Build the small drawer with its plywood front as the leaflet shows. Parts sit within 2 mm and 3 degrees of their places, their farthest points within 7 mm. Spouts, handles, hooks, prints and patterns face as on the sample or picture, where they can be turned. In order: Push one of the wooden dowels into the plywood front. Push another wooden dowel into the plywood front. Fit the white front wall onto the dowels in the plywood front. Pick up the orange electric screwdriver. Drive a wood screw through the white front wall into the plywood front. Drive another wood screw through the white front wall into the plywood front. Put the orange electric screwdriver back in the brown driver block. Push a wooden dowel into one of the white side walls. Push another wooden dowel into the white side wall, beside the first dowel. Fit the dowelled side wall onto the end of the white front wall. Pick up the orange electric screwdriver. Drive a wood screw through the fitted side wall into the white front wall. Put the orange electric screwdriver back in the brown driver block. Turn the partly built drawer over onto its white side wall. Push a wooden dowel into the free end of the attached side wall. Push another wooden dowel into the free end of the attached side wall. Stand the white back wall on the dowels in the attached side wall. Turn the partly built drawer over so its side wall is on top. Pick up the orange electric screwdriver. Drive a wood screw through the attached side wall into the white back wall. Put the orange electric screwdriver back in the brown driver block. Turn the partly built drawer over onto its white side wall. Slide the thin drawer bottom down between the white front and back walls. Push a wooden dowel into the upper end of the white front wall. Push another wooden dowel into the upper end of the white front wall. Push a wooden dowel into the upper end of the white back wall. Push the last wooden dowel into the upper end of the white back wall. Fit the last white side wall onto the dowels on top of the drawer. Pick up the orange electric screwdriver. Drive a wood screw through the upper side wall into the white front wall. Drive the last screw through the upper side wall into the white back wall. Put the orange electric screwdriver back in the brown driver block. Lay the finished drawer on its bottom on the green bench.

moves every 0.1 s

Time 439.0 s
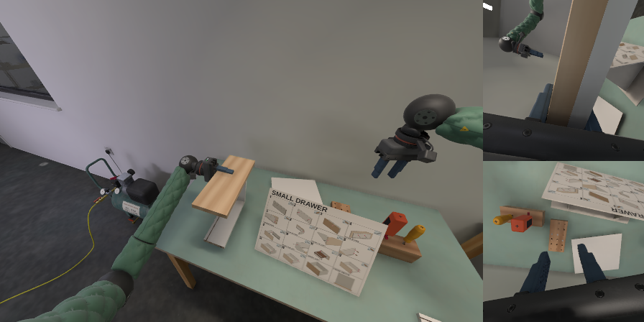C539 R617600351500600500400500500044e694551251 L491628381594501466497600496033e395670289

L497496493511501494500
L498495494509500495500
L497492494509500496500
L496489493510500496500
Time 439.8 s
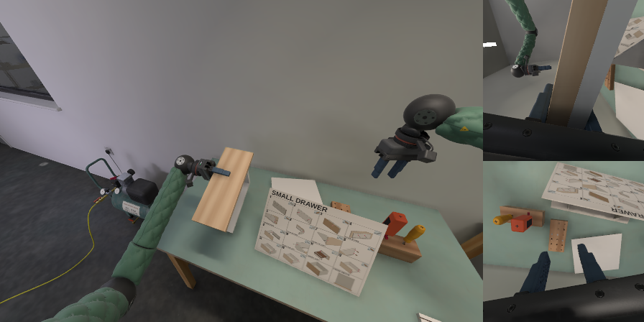C539 R617600351500600500400500500044e694551251 L489622375594501465512593534033e397673286

L496490490512500495500
L495492489512500494500
L495494489513500494500
L495497489513500495500
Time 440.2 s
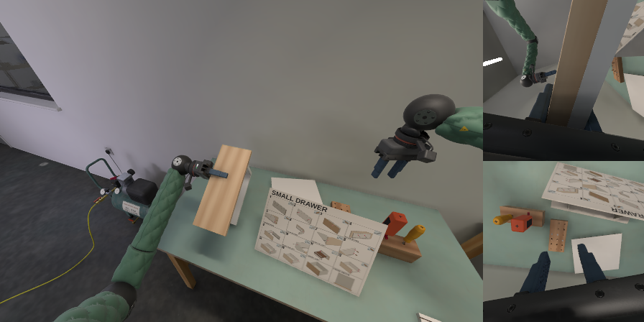C539 R617600351500600500400500500044e694551251 L487620371594501465518584551033e398675283

L495499488512500495500
L495502488512500494500
L495506486514500493500
L494511483516500493500
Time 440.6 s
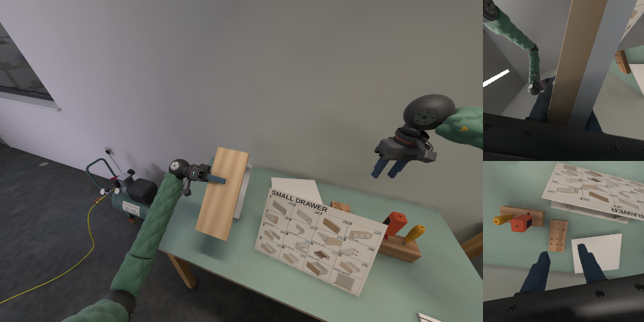C539 R617600351500600500400500500044e694551251 L486622367594501465523573564033e400678277

L492515481517501493500
L491519480518501493500
L491522478518500493500
L491524476518500493500
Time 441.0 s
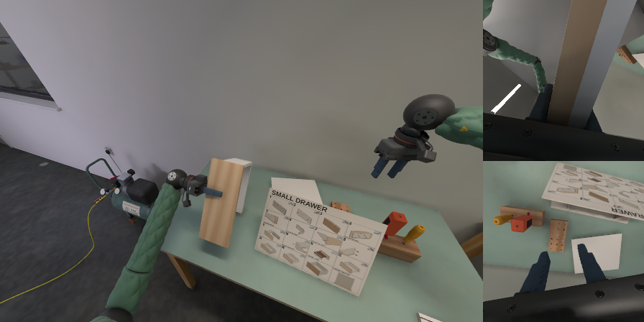C539 R617600352500600500400500500044e694551251 L483631359594501465530550581033e400682266

L491527475518500492500
L491527476517500492500
L492523479514500494500
L493518483510501496500
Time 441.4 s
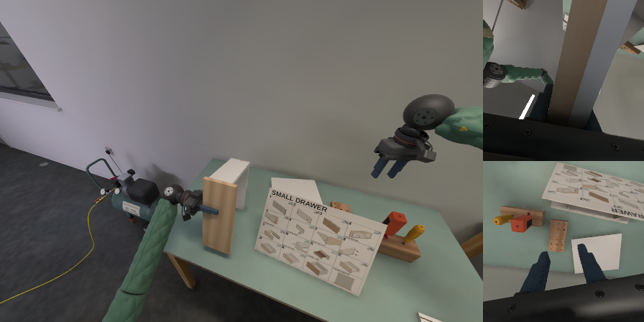C539 R617600352500600500400500500044e694551252 L479643349594501466533526591033e402685252

L495515486508501497500
L495512488507500497500
L496511489506500497500e506504490
L496509491505500498500e506503493
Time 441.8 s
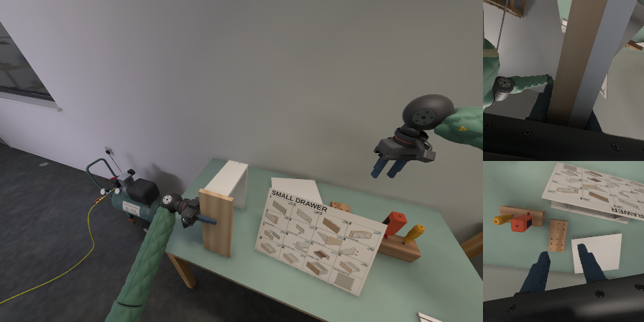C539 R617600352500600500400500500044e694551252 L477650344594501465534514593033e402687245

L497504494
hold
L499499499
hold
hold
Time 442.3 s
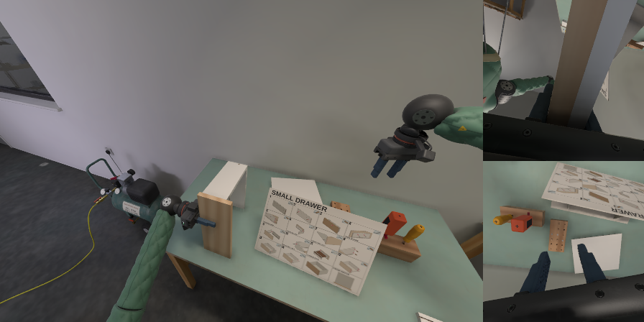C539 R617600352500600500400500500044e693551252 L477651343594501465534512593033e403687244

R504503498500502500520
R510510497500503500500
R517518495500505500500
R523524493500507500500
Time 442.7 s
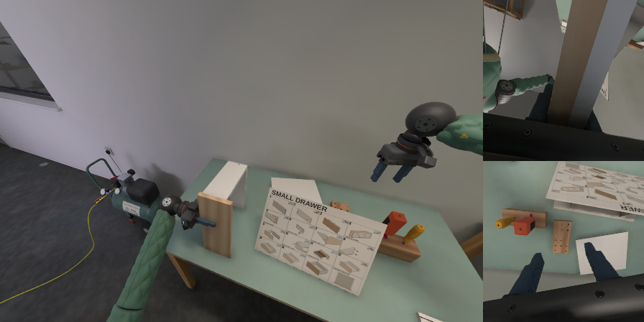C539 R622606351499600500400499506064e694553249 L477651343594501465534512593033e403687244

R528530492500508500500
R531533492500509499500
R531533492500509499500
R531533492501509500500
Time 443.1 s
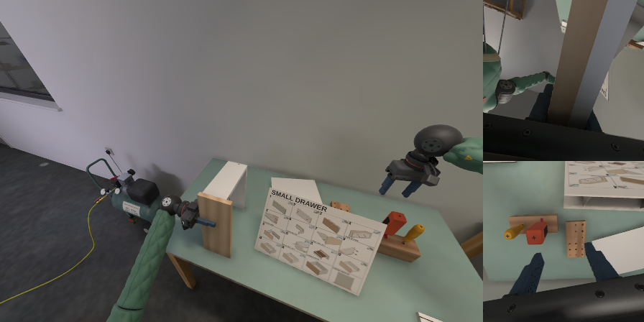C539 R636620348500600500402500518064e695558239 L477651344594501465534512593033e403687244

R531533492501509500500
R531533492500509500500e499508485
R529530493500509500500e499508487
R525525494500507499500e500505492
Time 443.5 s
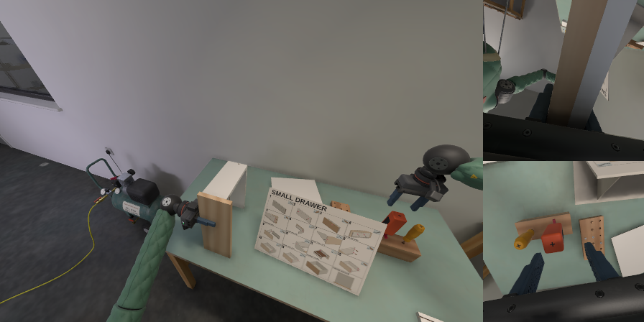C539 R649634346499600500405499531064e695562230 L477651344594501465534512593033e403687244

R519519495500505499500e500502495
R511513496500504499500
R505505498
hold
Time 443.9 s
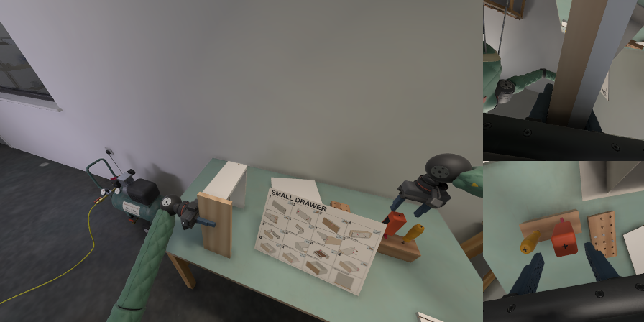C539 R653640345500600500407500536064e695563228 L477651344594501465534512593033e403687244

hold
hold
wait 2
R498506499
R497516499
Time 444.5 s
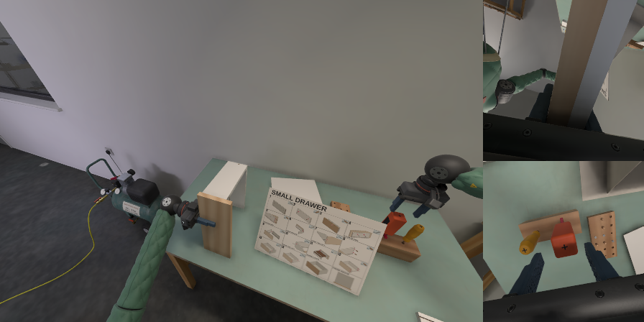C539 R653641345500600500406500535064e695563228 L477651344594501465534512593033e403687244

R497525499501500500500
R498528499
R499530499
R499530499
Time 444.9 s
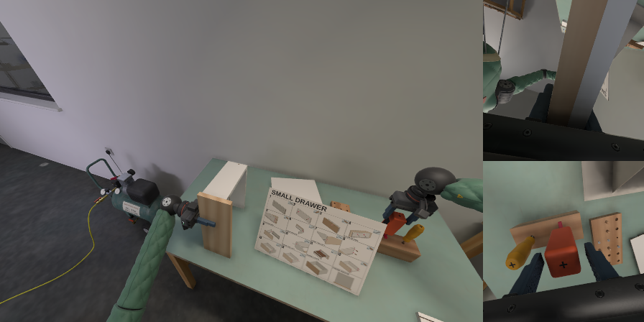C539 R653655345500600500406500535064e695562231 L477651344594501465534512593033e403687244

R499529499
R499526499
R499520499
R499513499
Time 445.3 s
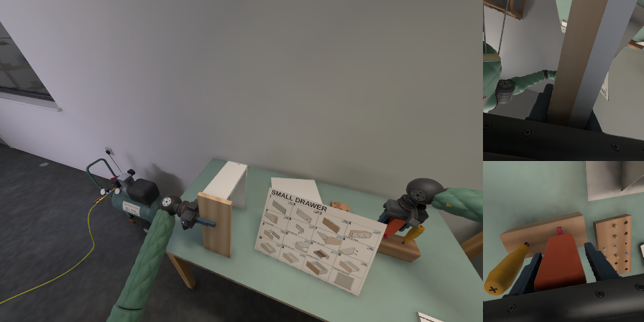C539 R653666345500600500407500536064e695561235 L477651344594501465534512593033e403687244

R499505499
hold
hold
R499498499500500500460
R499498499500500500460
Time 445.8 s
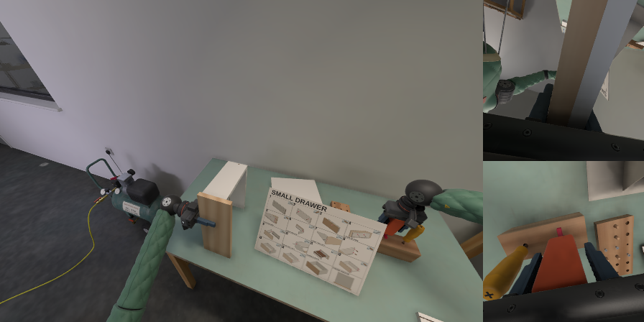C539 R653667345500600501407500535064e695561236 L477651344594501465534512593033e403687244

R499498499500500500460
R499498499500500500460
R498498499500500500490
R498498499500500500490
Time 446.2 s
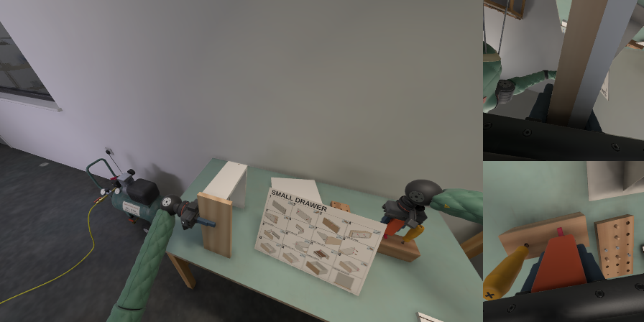C539 R653667345500600500407500536042e695561236 L477651344594501465534512593033e403687244

R499498499500500501490
hold
hold
hold
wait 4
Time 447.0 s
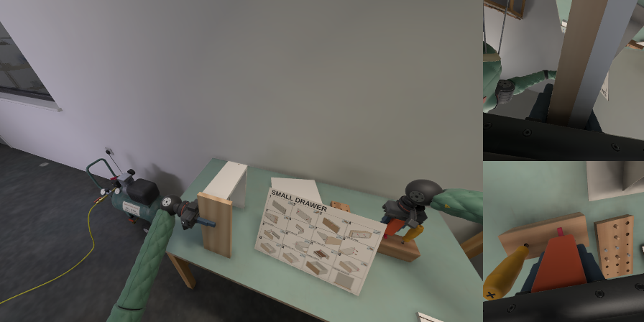C539 R653667345500600500407500536042e695561236 L477651344594501465534512593033e403687244

R498490499
R498481499
R499473499
R499470499
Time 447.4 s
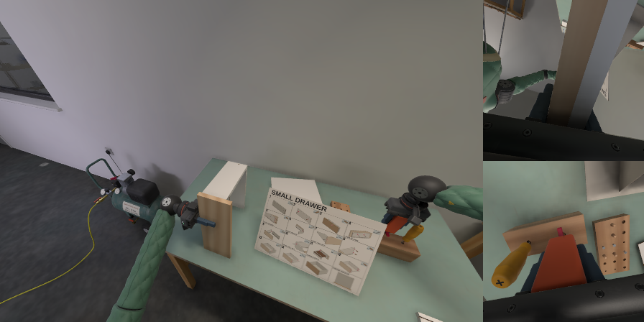C539 R653661345500600500406500535042e695561234 L476651343594500465534512593033e402687244

R499468498
R498469500
R494472505
R489477513
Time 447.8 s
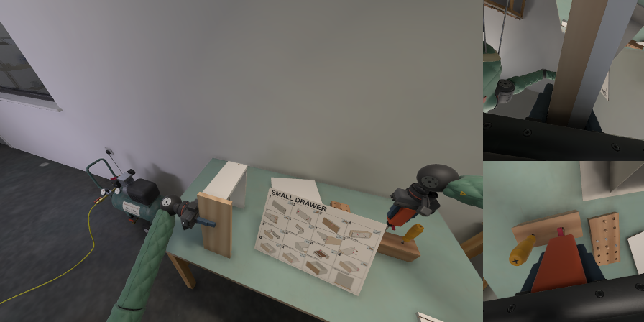C539 R652649346499600500407499535042e695561231 L477651344594500465534512593033e403687244

R480486525
R472494536
R467500542
R466501544e490488565 Le501500503
